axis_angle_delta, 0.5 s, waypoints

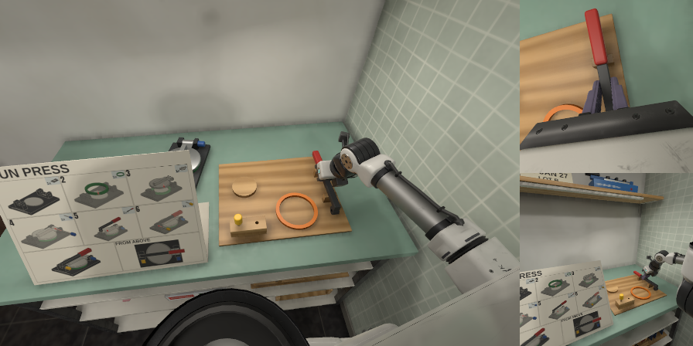R 615 -387 52, 46 -10 -88, -23 -97 -1, 18. Base. Camera 244 -27 609, 62 -23 -75, -35 -94 0

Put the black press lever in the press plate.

position: -0.1 0.0 3.2; rotation: -0.12 -0.98 0.14 0.1; gripper: 0.0
